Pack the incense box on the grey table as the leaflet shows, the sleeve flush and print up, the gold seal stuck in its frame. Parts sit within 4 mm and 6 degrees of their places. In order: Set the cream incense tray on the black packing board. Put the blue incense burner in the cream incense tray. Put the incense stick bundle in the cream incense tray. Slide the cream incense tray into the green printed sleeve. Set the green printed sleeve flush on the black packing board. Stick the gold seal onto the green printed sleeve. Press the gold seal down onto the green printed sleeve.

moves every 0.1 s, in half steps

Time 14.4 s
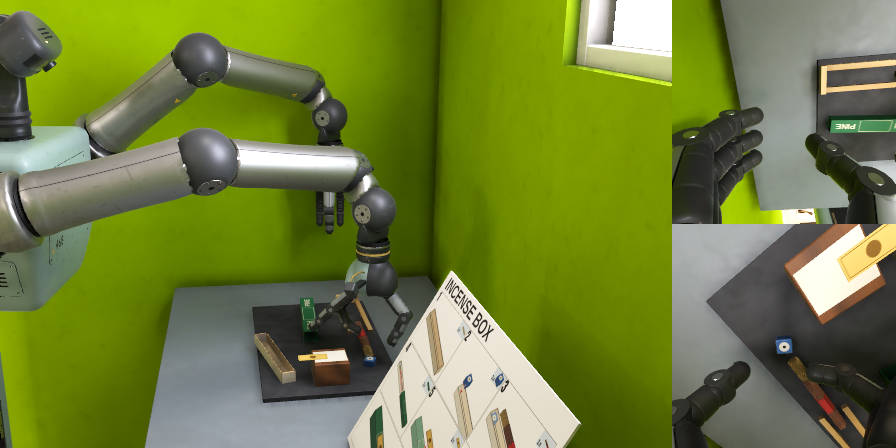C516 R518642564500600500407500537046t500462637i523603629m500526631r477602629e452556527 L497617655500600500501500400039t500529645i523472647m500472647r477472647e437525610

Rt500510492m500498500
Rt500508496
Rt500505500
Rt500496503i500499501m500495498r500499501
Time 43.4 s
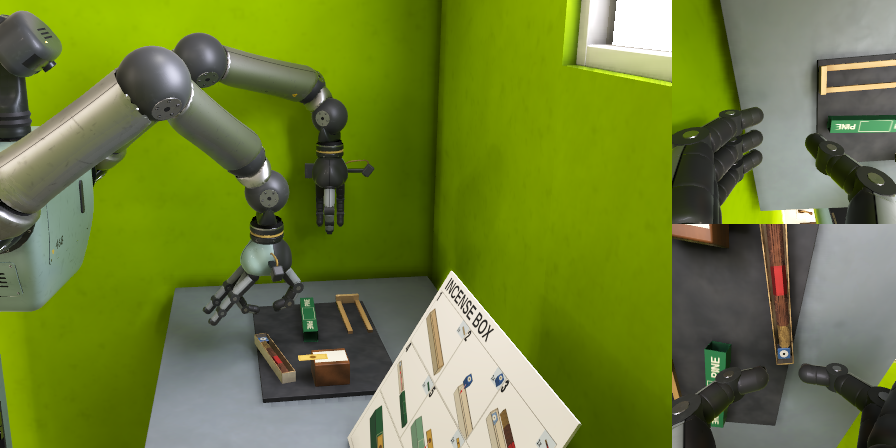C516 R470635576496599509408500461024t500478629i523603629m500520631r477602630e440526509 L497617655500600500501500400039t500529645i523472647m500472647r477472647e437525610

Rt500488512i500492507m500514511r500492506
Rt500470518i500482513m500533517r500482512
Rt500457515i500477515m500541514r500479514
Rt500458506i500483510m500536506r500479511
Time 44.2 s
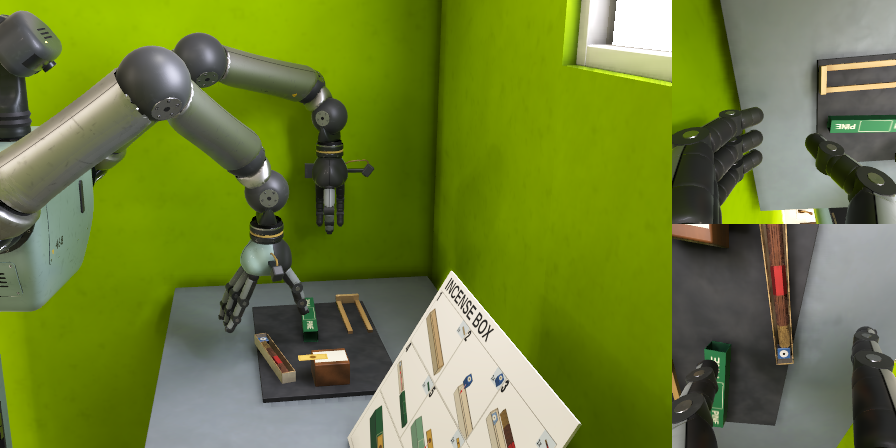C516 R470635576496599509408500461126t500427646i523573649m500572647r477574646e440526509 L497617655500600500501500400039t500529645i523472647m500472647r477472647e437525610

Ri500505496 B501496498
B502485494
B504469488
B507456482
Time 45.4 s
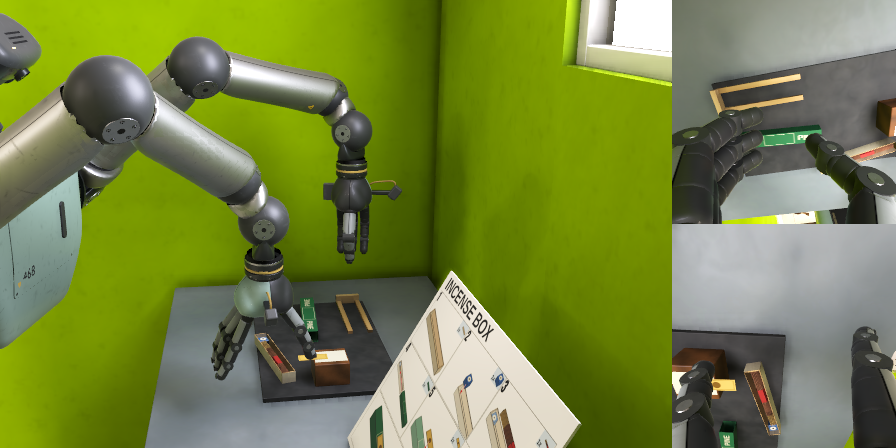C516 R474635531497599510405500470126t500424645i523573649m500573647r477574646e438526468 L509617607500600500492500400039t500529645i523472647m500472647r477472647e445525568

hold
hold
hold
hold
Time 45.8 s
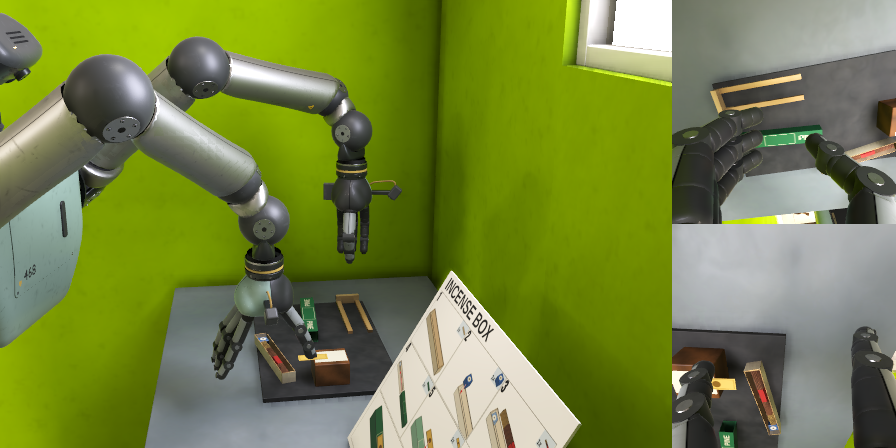C516 R474635531497599510405500470126t500424645i523573649m500573647r477574646e438526467 L509617606500600500491500400039t500529645i523472647m500472647r477472647e445525568

hold
R498494502t500502500i500500498m500499500r500498500
R498490504498498500500t500505500i500496498m500496500r500494500
R499488508t500508500i500492498m500493500r500492500
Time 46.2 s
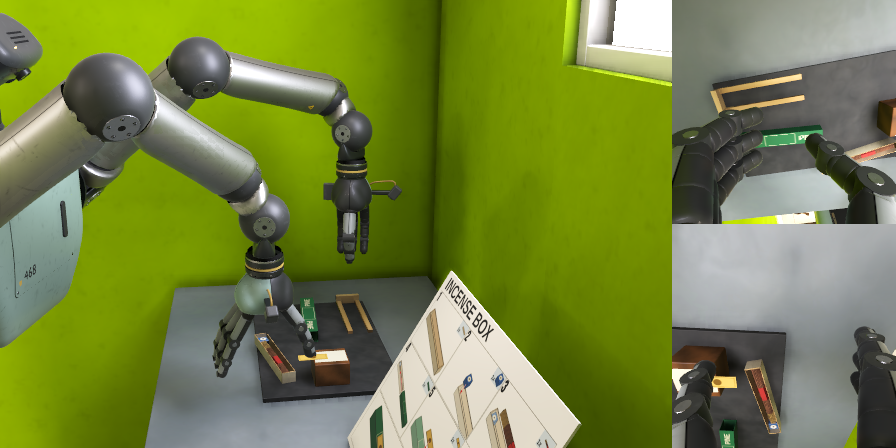C516 R474635531497600510405500470126t500425645i523572649m500573647r477572647e438525468 L509617607500600500492500400039t500529645i523472647m500472647r477472647e445525568

R499490514498498498500t500510500i500491498m500490500r500490500
R501492516498498498500t500510500i500492499m500490500r500490500
R500494518498498500500t500509500i500491499m500490499r500489500
R500496520498498500500t500507499i500491499m500490499r500489500
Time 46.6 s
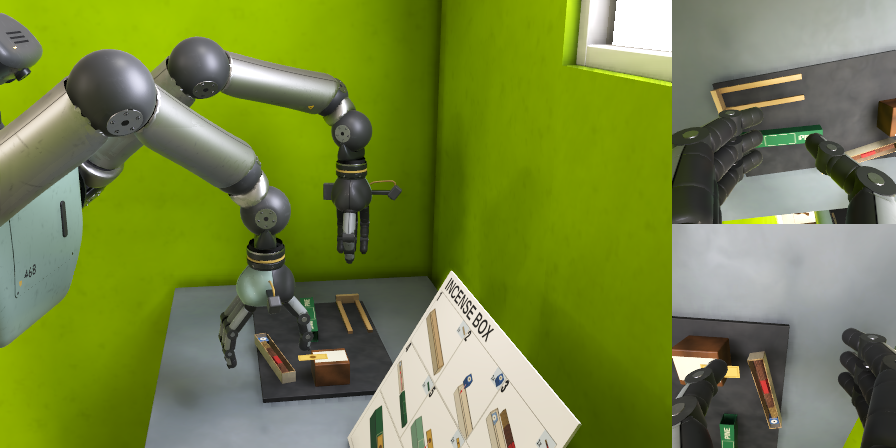C516 R475633534498600508405501468107t500436645i523561647m500561647r477560647e438525472 L509617607500600500492500400039t500529645i523472647m500472647r477472647e445525568

R500498522498498498500t500506500i500490500m500490500r500489500
R500498524498498498500t500506499i500490500m500490500r500489500
R502498526498498500500t500507500i500489500m500489500r500488500
R502498528498496500500t500508500i500488500m500489500r500488500
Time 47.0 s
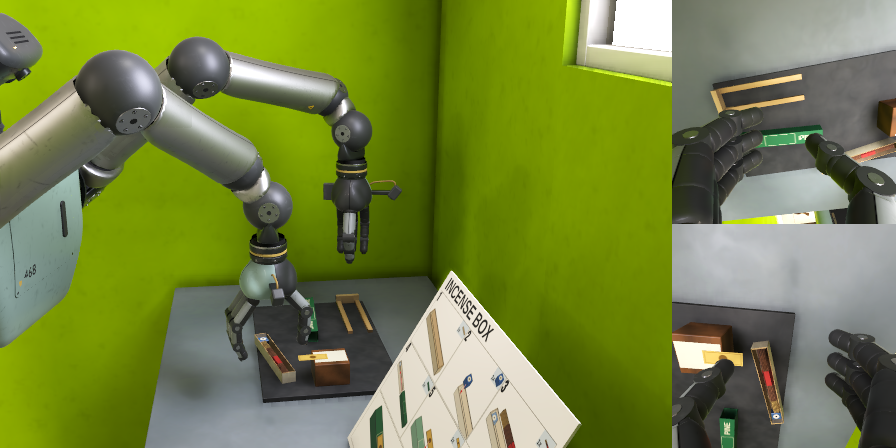C516 R476633540498600506406500467085t500444645i523547647m500547647r477545647e438525478 L509617607500600500492500400039t500529645i523472647m500472647r477472647e445525568

R501500530496496498500t500509500i500488500m500489500r500488500
R501502530t500510500i500488500m500488500r500488500
R501504530498498498500t500510500i500488500m500488500r500488500
R502504526498496500500t500510500i500489500m500489500r500495500
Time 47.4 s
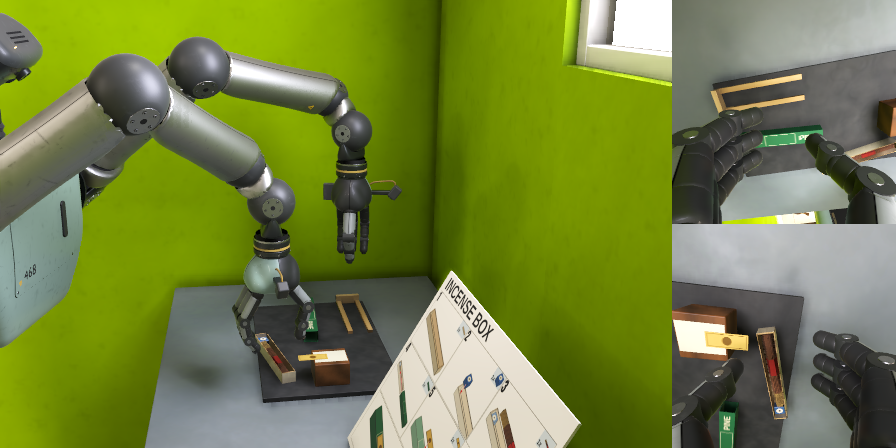C516 R476633547499600504407501464062t500454645i523533647m500533647r477531647e438527486 L509617607500600500492500400039t500529645i523472647m500472647r477472647e445525568

R502504524498496500500t500510500i500495500m500495500r500495500
R502506524498498498500t500510500i500496500m500496500
R500506522498498498500t500511500
R498508518498498498500t500501500i500499500
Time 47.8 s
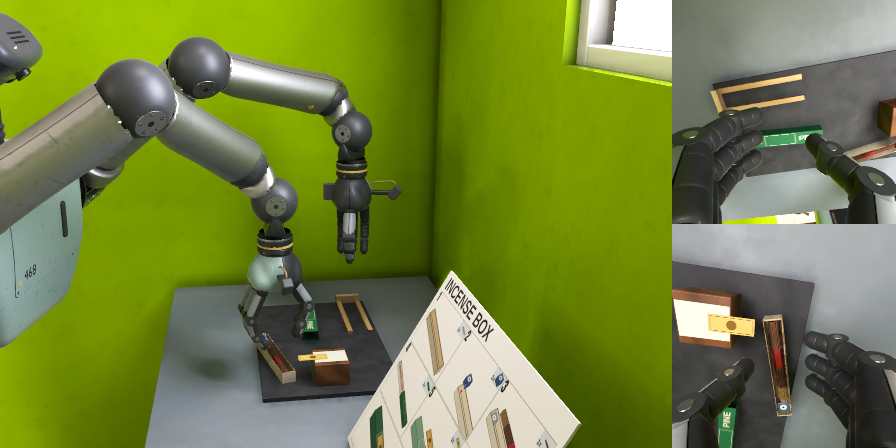C516 R477635553500600502407500462045t500465645i523527647m500527647r477527647e438529492 L509617607500600500492500400039t500529645i523472647m500472647r477472647e445525568

R501510516498498500500t500505498i500496499m500496499r500496499
R499512512498498500500t500503500i500499500m500499500r500499500e509520517
R499512506498498498500t500505500e511522509
R498512500t500504500m500501500
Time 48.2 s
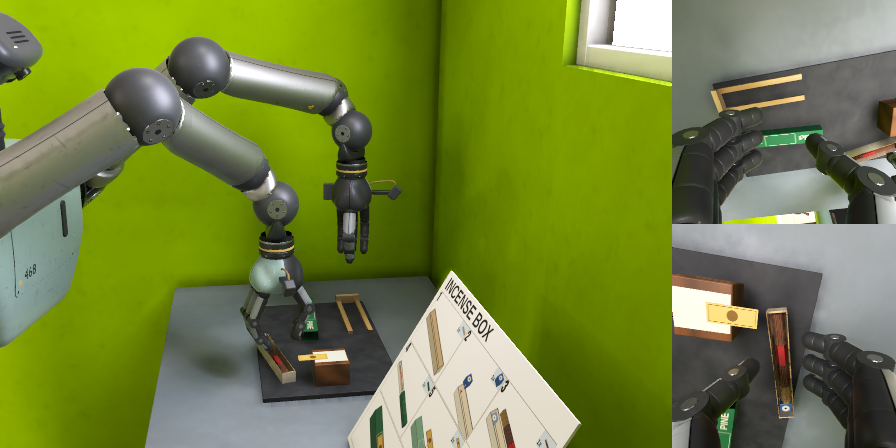C516 R477638556500600500408500461039t500469645i523525646m500525647r477525646e440532496 L509617607500600500492500400039t500529645i523472647m500472647r477472647e445525568

R498512498t500504500i500499500m500499500r500499500
R498510498t500502500i500501500m500501500r500501500
R498510500
Ri500501500m500501500
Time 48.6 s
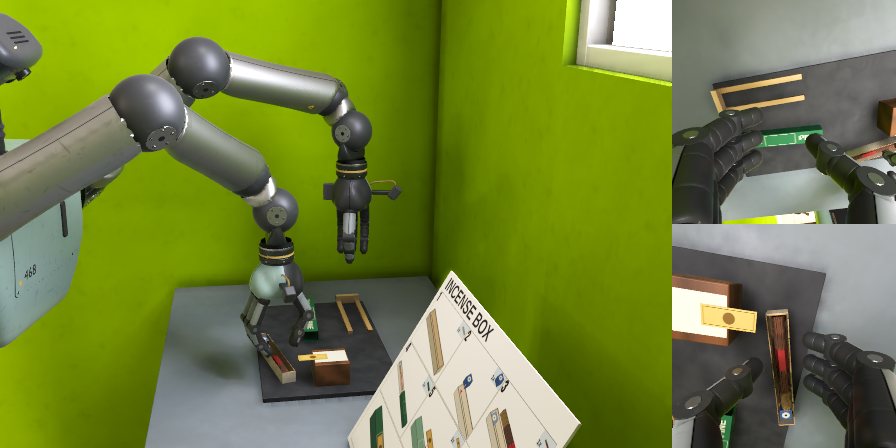C516 R478640556500600500408500461036t500472645i523526647m500526647r477526647e440534496 L509617607500600500492500400039t500529645i523472647m500472647r477472647e445525568

hold
hold
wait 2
R498498496
hold
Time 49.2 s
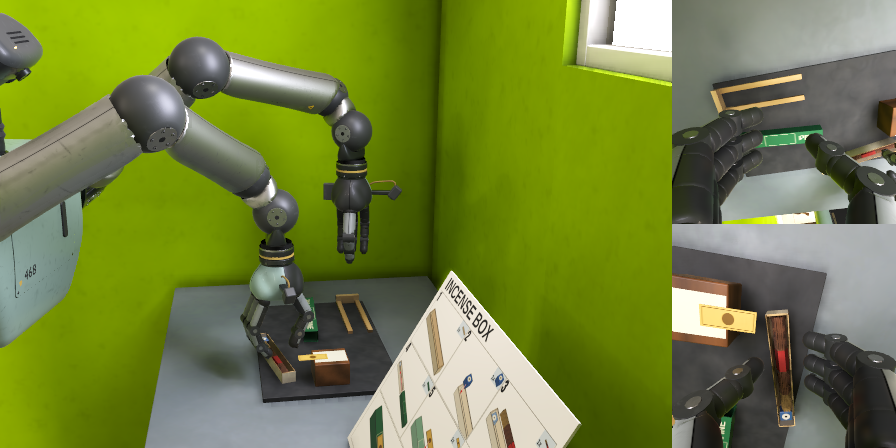C516 R478641556500600500408500461036t500472645i523526647m500526647r477526647e441534496 L509617607500600500492500400039t500529645i523472647m500472647r477472647e445525568

hold
hold
R500514498e512520499
R504528496e520536498
R506534497e520538500
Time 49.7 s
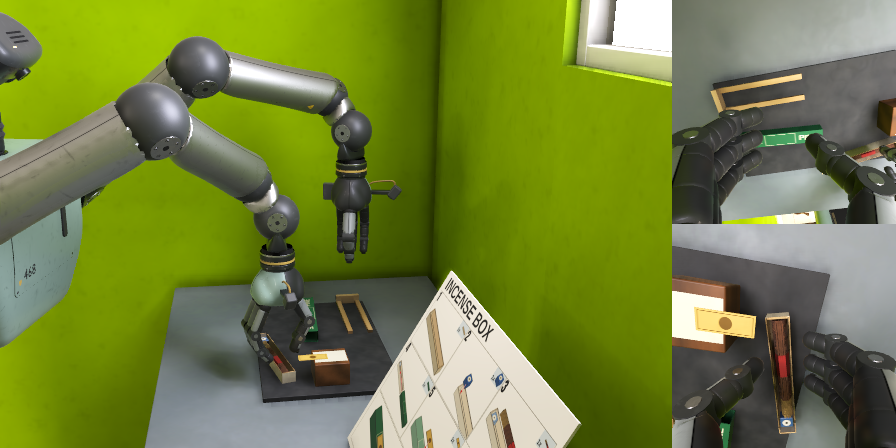C516 R478644555500600500408500461036t500472645i523526647m500526647r477526647e443537496 L509617607500600500492500400039t500529645i523472647m500472647r477472647e445525568

R504534496e518536500
R500528498e514532499
R496520498e512526499
hold
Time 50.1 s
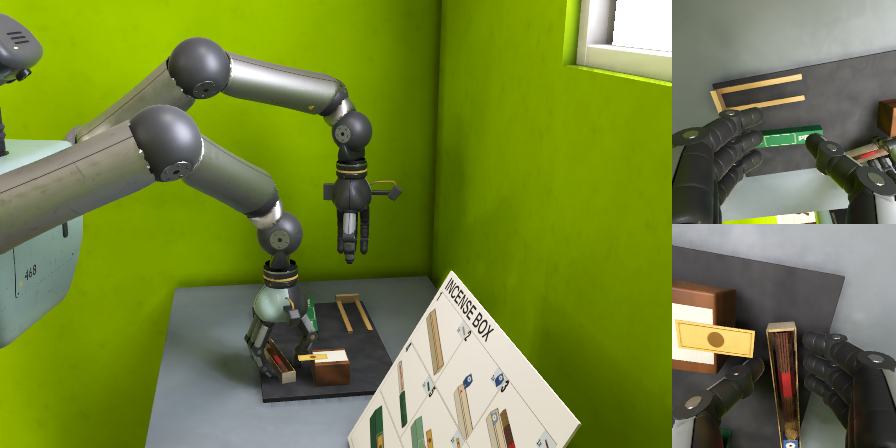C516 R479650555500600500408500461036t500472645i523526647m500526647r477526647e446544495 L509617607500600500492500400039t500529645i523472647m500472647r477472647e445525568

R498500498
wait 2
Rt500503500i500497500m500497500r500496500
Rt500507500i500493500m500493500r500493500
Rt500510500i500490500m500490500r500490500
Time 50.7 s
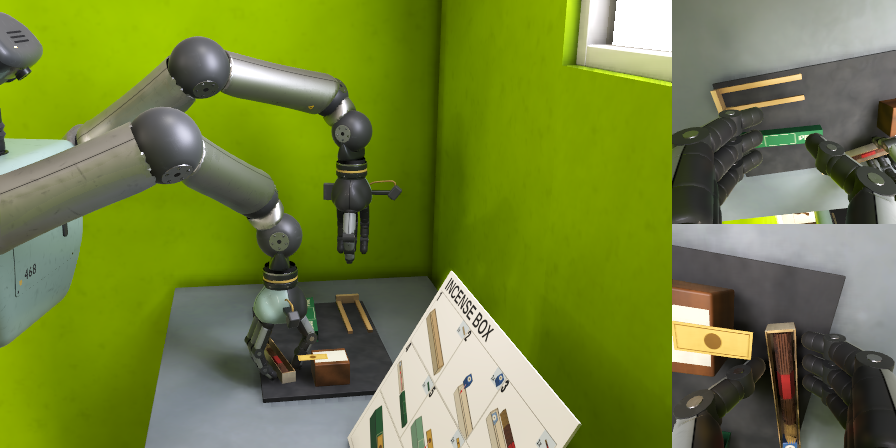C516 R479651555500600500408500461032t500474645i523524647m500524647r477523647e446544495 L509617607500600500492500400039t500529645i523472647m500472647r477472647e445525568

Rt500502500i500499500m500499500r500499500
Rt500507498i500497499m500497499r500496499
Rt500512496i500495498m500495498r500494498
Rt500517494i500491497m500491497r500491497
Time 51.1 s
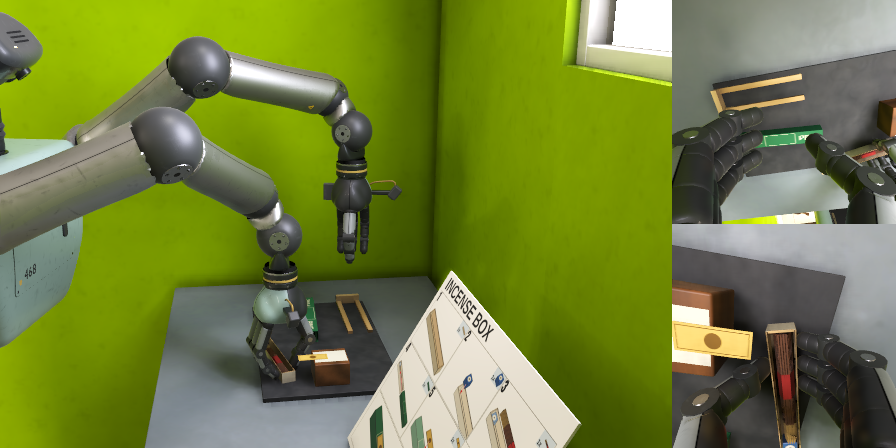C516 R479651555500600500408500461021t500480644i523519646m500519646r477519646e446544495 L509617607500600500492500400039t500529645i523472647m500472647r477472647e445525568

Rt500514495
Ri500491498m500491498r500491498
Rt500513495
Rm500492498
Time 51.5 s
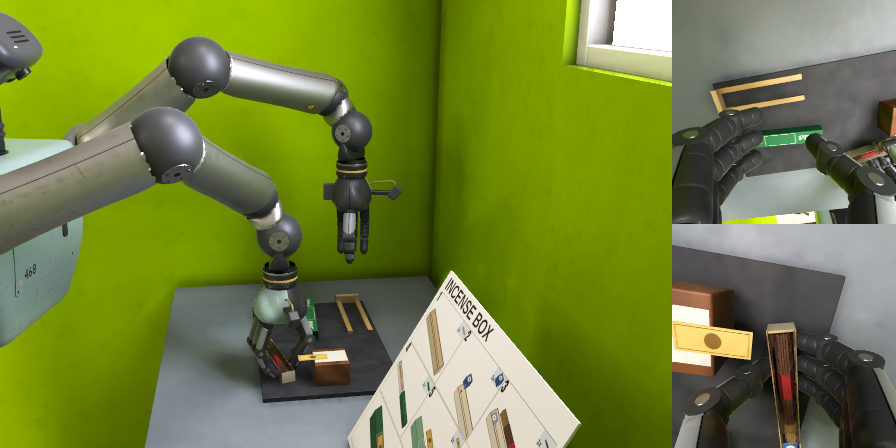C516 R479651555500600500408500461019t500481644i523518646m500518646r477518647e446544495 L509617607500600500492500400039t500529645i523472647m500472647r477472647e445525568

Rr500492497
hold
R498494498 L496498500500492500500
R498484500 L492498503500476500500
R498474498 L485496507500466500500
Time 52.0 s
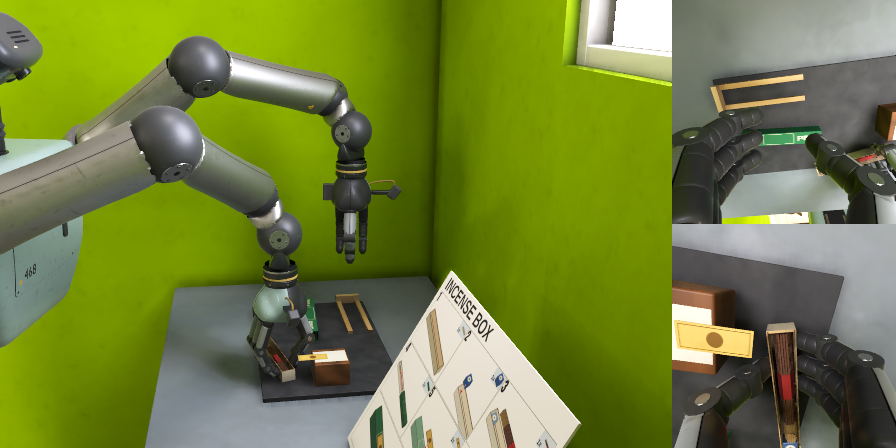C516 R479649555500600500408500461019t500481644i523518646m500518646r477518646e446543495 L508617607500600500500500400039t500529645i523472647m500472647r477472647e445524568

R498466496 L481496508500462500500
R499462492500506500500 L479498510500462500500
R501464484500516500500 L479500514500464500500
R504468478500524500500 L477500516500464500500
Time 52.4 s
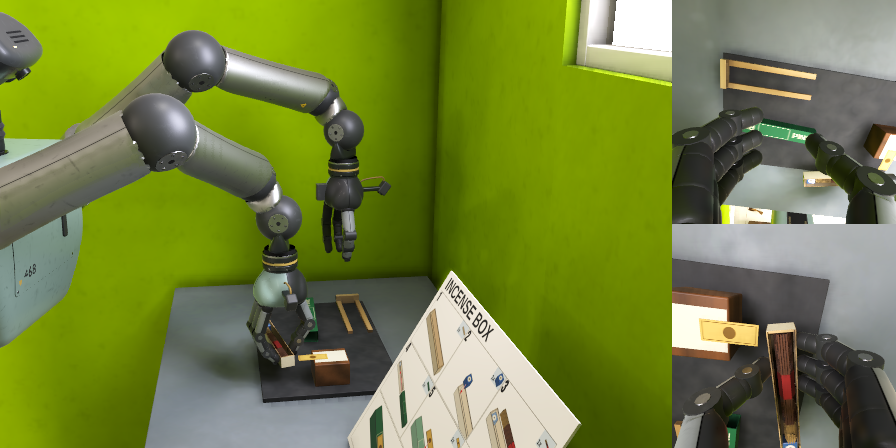C516 R479642553501600500406500466019t500481644i523518646m500518646r477518646e444539492 L504617610500600500528500404039t500529645i523472647m500472647r477472647e443522568

R504472474500526500500 L475500514502462500500
R503472470500526500500 L475502516502462500500
R503474470500526500500 L475504516500462500500e493490509
R505478468500526500500 L475506516500462498500e493490509
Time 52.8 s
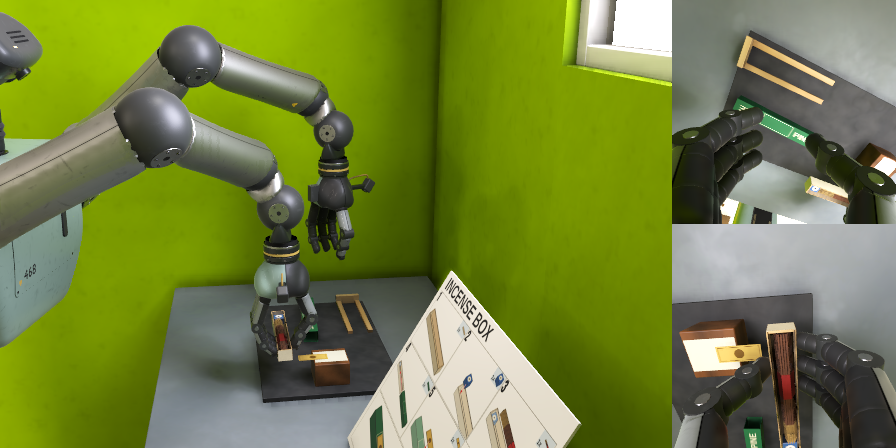C516 R480637548500600500401500483019t500481644i523518646m500518646r477518646e444537486 L500618613500600500551500414039t500529645i523472647m500472647r477472647e441520569

R505482470500526500500 L475506516500464500500
R502490472500526500500 L475508514500464500500
R502502478500526500500 L475512516500462500500
R501506486500520500500 L477514516500462500500
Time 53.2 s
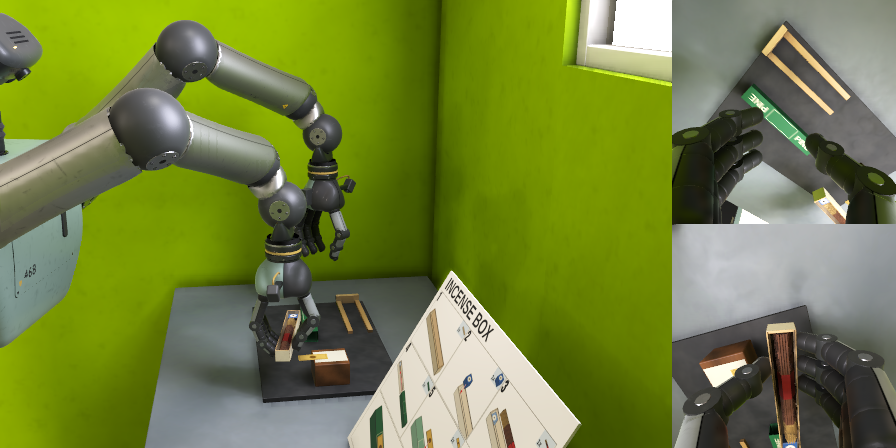C516 R482635542500600500400500506019t500481644i523518646m500518646r477518646e445537481 L494620618500600500576500435039t500529645i523472647m500472647r477472647e440518570

R499502492 L477514514500464500500
L477516512502464500500
L479518512502462500500
L481522510500462500500e505500514
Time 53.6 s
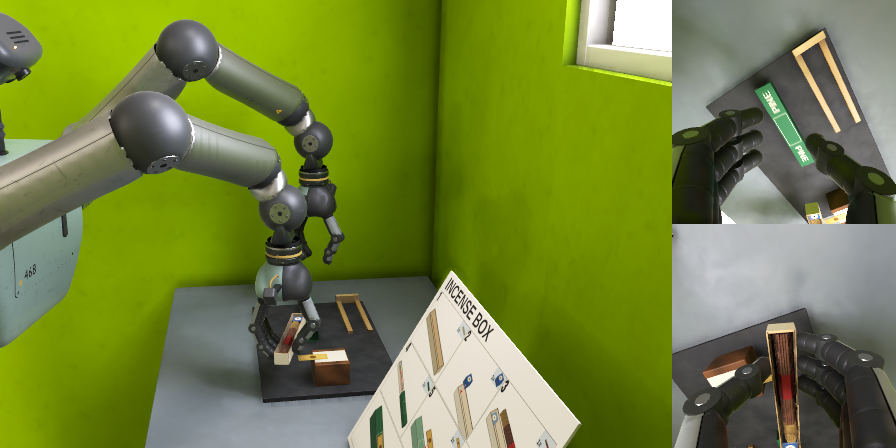C516 R482635541500600500400500509019t500481644i523518646m500518646r477518646e445537480 L490624621500600500591500459039t500529645i523472647m500472647r477472647e440518570

L483524509500462500500
L487526509500464500500
L487528507500464500500
L490530503500462500500
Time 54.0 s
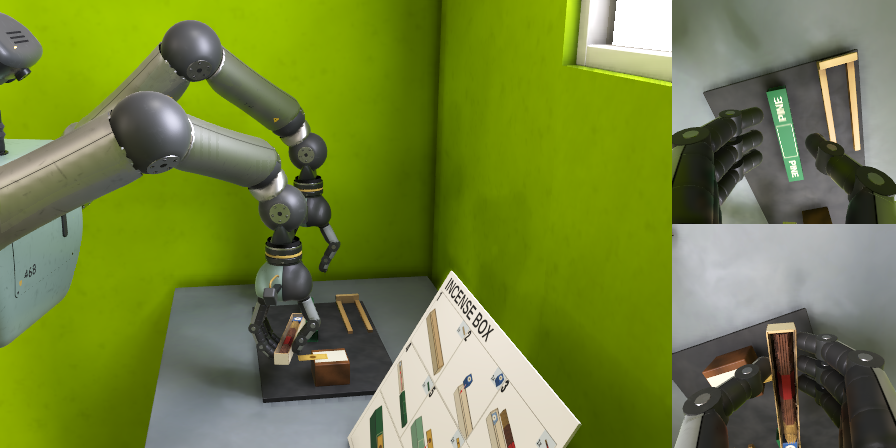C516 R482635541500600500400500509019t500481644i523518646m500518646r477518646e445537480 L487631623500600500599500486039t500529645i523472647m500472647r477472647e441519573

L492532501500462500500
L496534500500470500500
L498534500502480500500
L498526498502490500500
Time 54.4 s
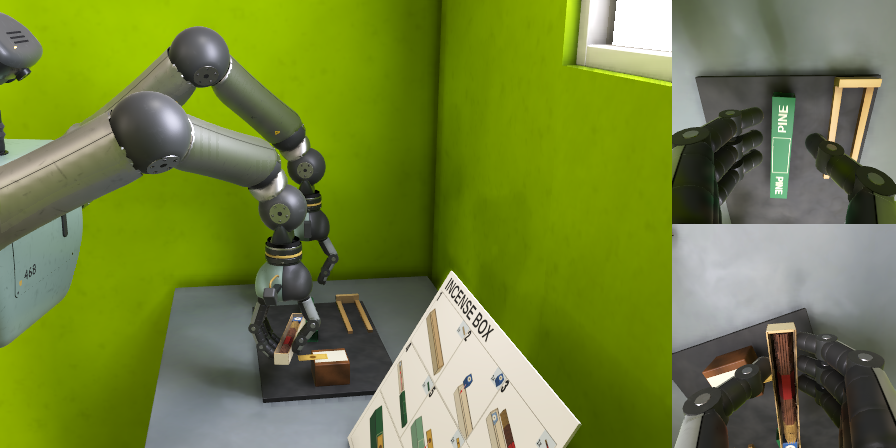C516 R482635541500600500400500509019t500481644i523518646m500518646r477518646e445537480 L486638624500600500600500509039t500529645i523472647m500472647r477472647e444522575

hold
R498498498 L496500500500500498500
hold
hold
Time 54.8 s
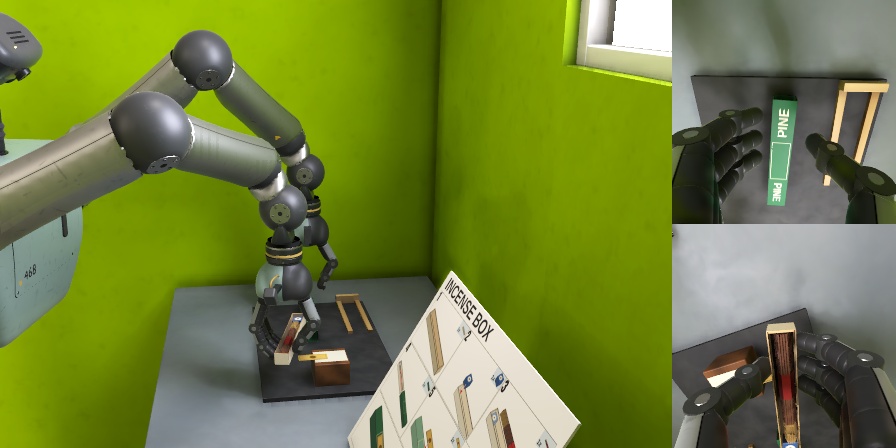C516 R482635541500600500400500509019t500481644i523518646m500518646r477518646e445537480 L486640624500600500599500511039t500529645i523472647m500472647r477472647e445523575

L498514498500500500500
L498532498e517518512
L496542500
L496540500
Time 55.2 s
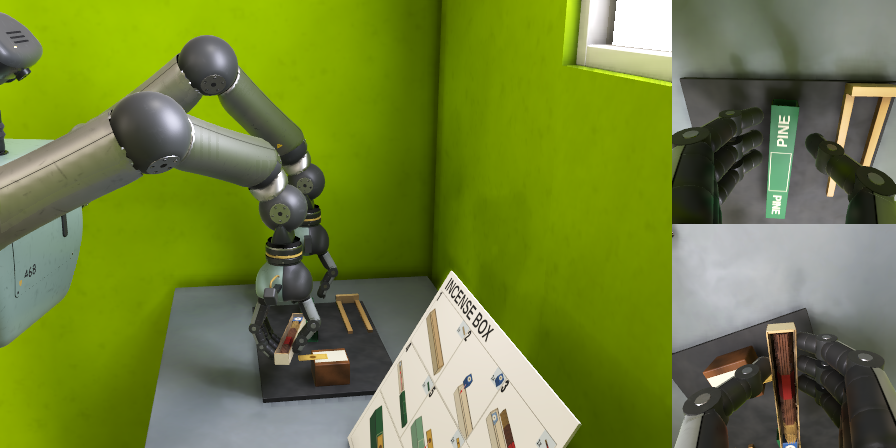C516 R482635541500600500400500509019t500481644i523518646m500518646r477518646e445537480 L486646624500600500599500511039t500529645i523472647m500472647r477472647e448525576

L496532498
L498522498
L496512498
hold
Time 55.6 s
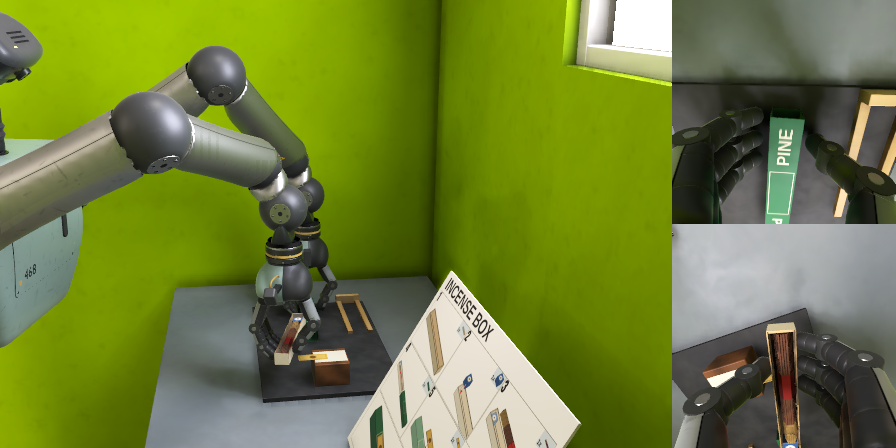C516 R482635541500600500400500509019t500481644i523518646m500518646r477518646e445537480 L486652624500600500599500511039t500529645i523472647m500472647r477472647e450529577

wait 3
Lt500498500i500502500m500502500r500502500
Lt500495500i500506500m500506500r500506500
Lt500491500i500509500m500509500r500509500
Lt500489500i500507500m500507500r500507500
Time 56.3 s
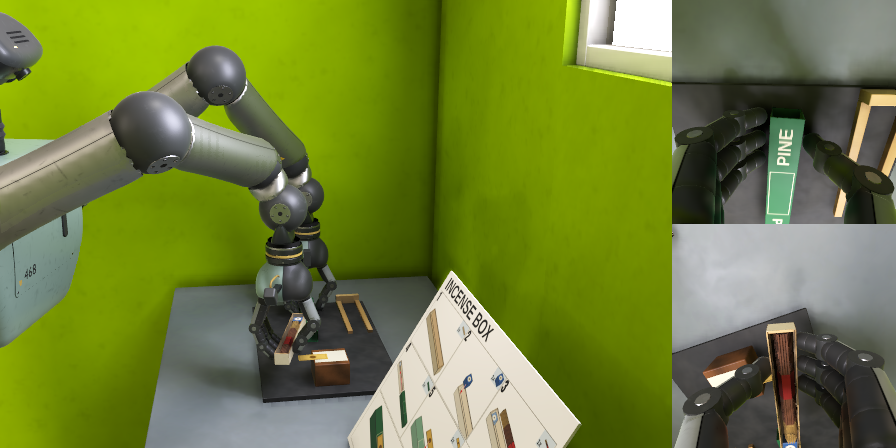C516 R482635541500600500400500509019t500481644i523518646m500518646r477518646e445537480 L485652624500600500599500511031t500526645i523477647m500477647r477477647e450529577

Lt500495499i500502499m500502499r500502499
Lt500491497i500505498m500505498r500505498
L498498500t500486494i500508497m500508497r500508497
Lt500486494r500509497
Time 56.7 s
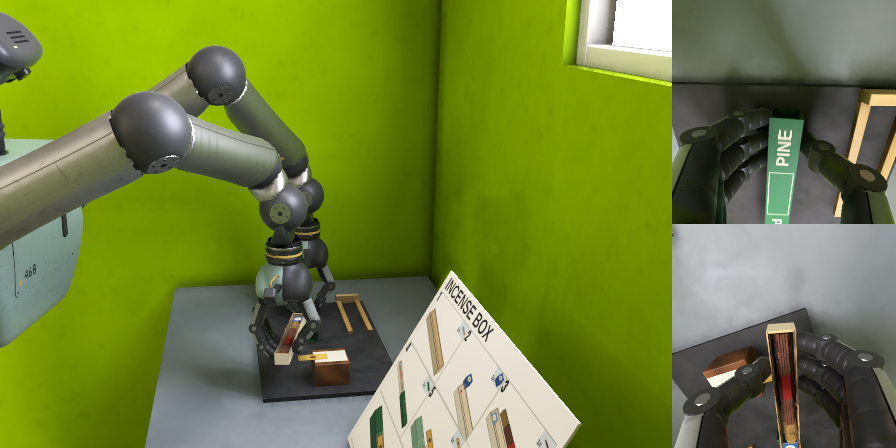C516 R482635541500600500400500509019t500481644i523518646m500518646r477518646e445537480 L486652624500600500599500511023t500521644i523480646m500480646r477480646e450529577

Lt500486495i500509498m500509498r500509498
hold
hold
R499490510 L498484498
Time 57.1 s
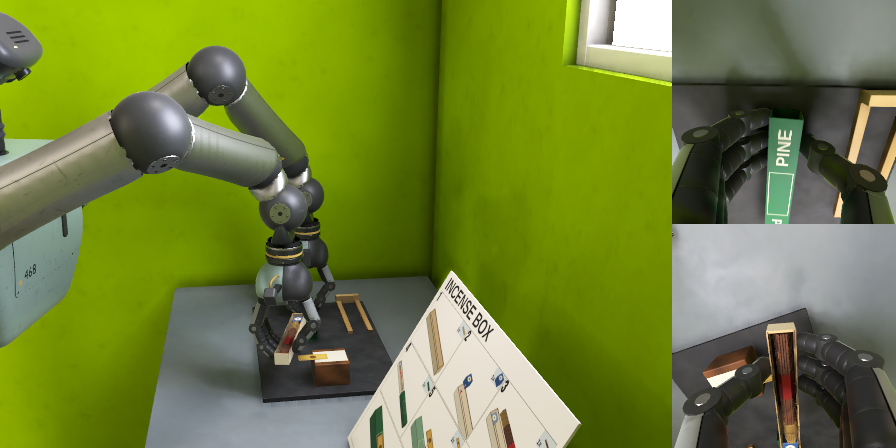C516 R482635541500600500400500509019t500481644i523518646m500518646r477518646e445537480 L486652624500600500599500511022t500521644i523481646m500481646r477480646e450529577

R500482524 L498470500
R500482542 L495462512494500499500e495488516
R501492558 L488466527488502501500e503496536
R500504564 L486482543482502500500e510502567
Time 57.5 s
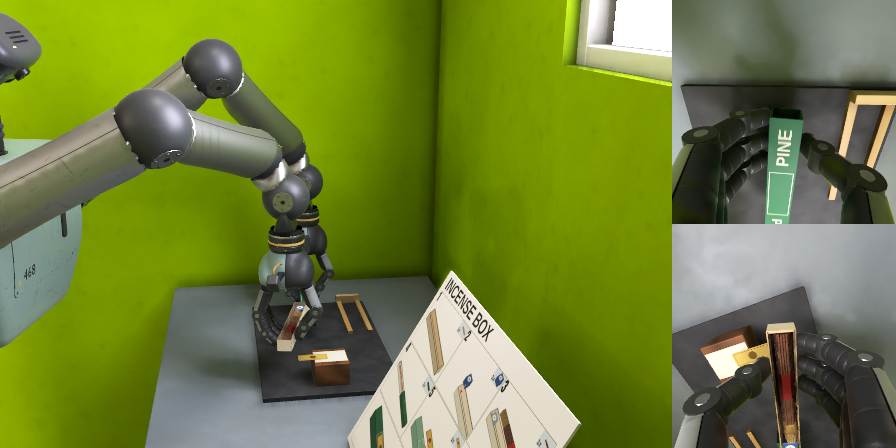C516 R482632550500600500400500509019t500481644i523518646m500518646r477518646e444538489 L485645627500600496599500510022t500521644i523481646m500481646r477481646e449526580

R501514562 L486498549478502500500
R502520548 L486512541478502500500
R500522528 L488518525482502498500
R499512510 L493510509
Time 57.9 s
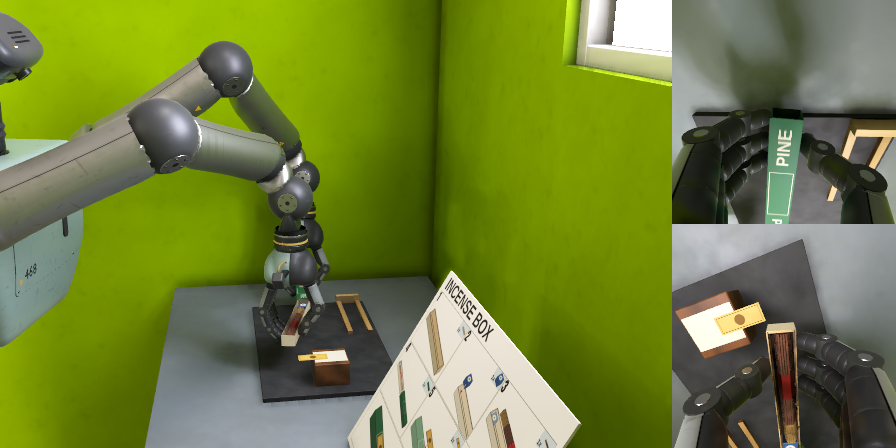C516 R483637561500600499400500509019t500481644i523518646m500518646r477518646e444542500 L482648635500598480600502509022t500521644i523481646m500481646r477481646e451528597

L498500500498500500500
L498496498
hold
hold
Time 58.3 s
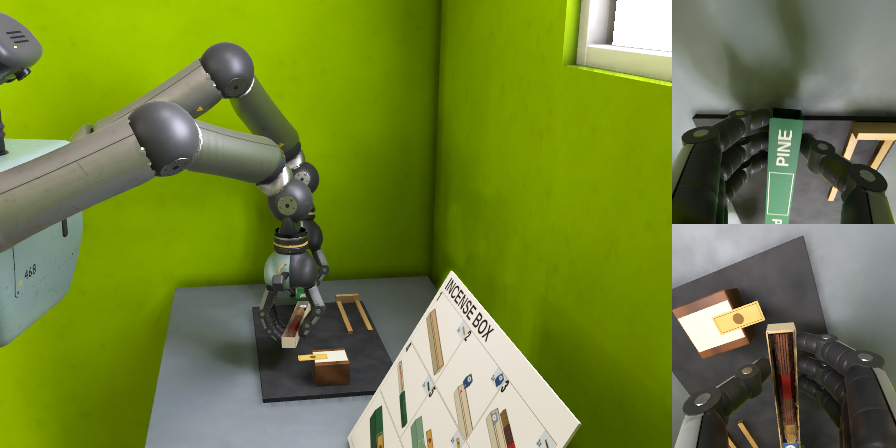C516 R483637561500600500400500509019t500481644i523518646m500518646r477518646e444543500 L482648636500598479600502509022t500521644i523481646m500481646r477481646e451529599

hold
R498500500
hold
hold
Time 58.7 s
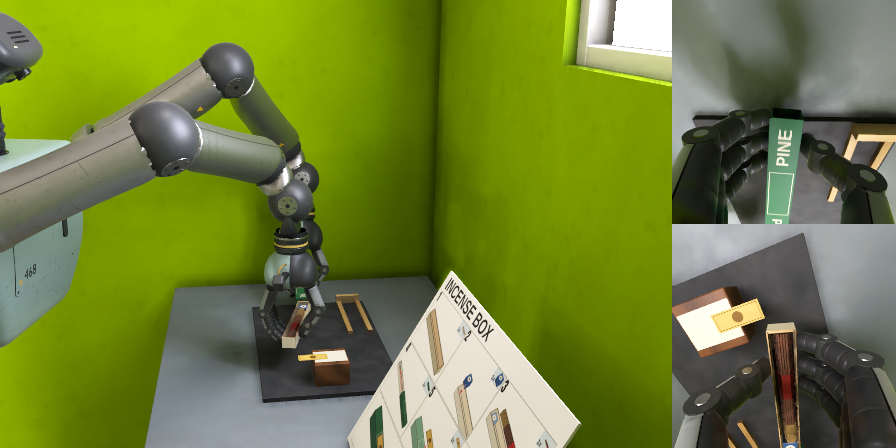C516 R483638562500600500400500509019t500481644i523518646m500518646r477518646e444543500 L482648636500598479600502509022t500521644i523481646m500481646r477481646e451529599

hold
L501500488
Rt500512496i500491497m500491497 L502502480
L502500482
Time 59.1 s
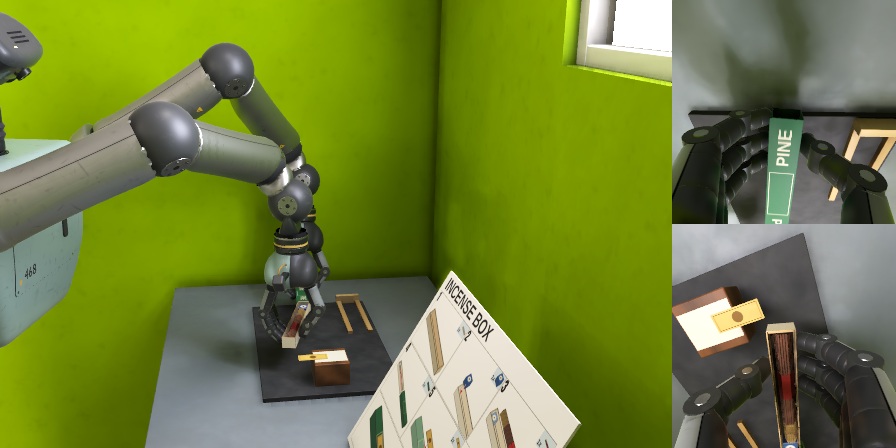C516 R483638562500600500400500509019t500481644i523518646m500518646r477518646e444543500 L483648633500598479600502508022t500521644i523481646m500481646r477481646e451529597

L499498486
L499496488
L499494490
L503492494
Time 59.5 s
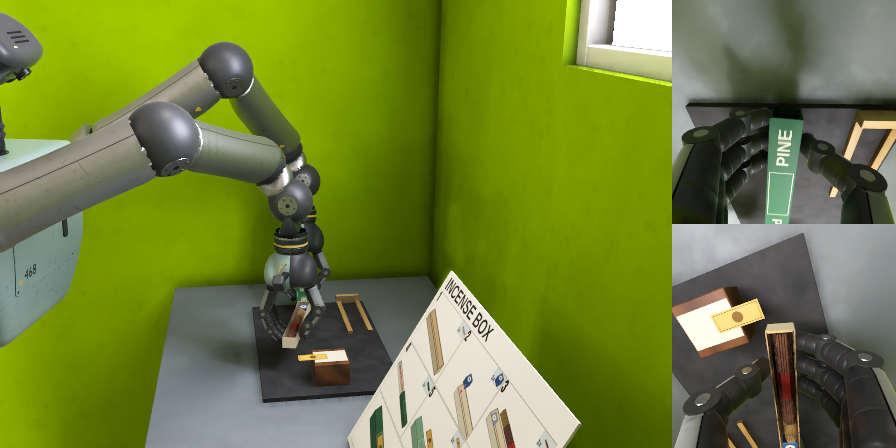C516 R483638562500600500400500509019t500480645i523518646m500518646r477518646e444543500 L483648631500598479600502509022t500521644i523481646m500481646r477481646e451528596

L506490497
L510484495506506499500
L513478493512512497500
L515474487518514498500
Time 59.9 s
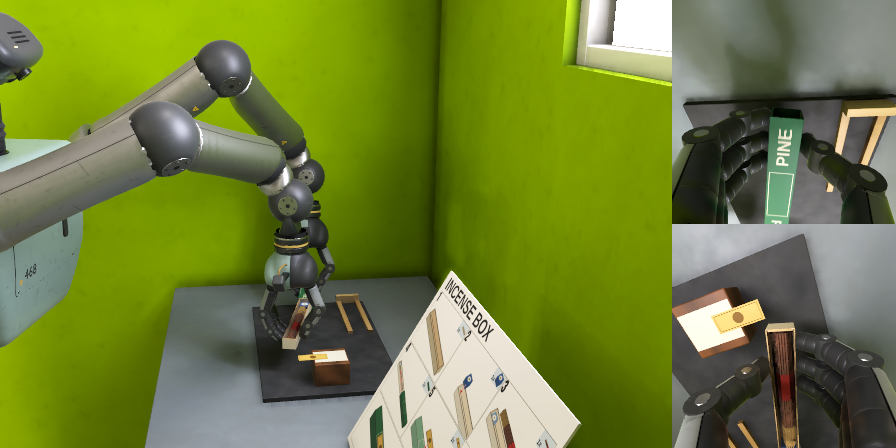C516 R483638562500600500400500509019t500480645i523518646m500517646r477517646e444543500 L486645631500599485600500503022t500521644i523481647m500481646r477480646e451527591

L515474485520514498500
L514476483516514499500
L510482483514512499500
L505488484512508499500
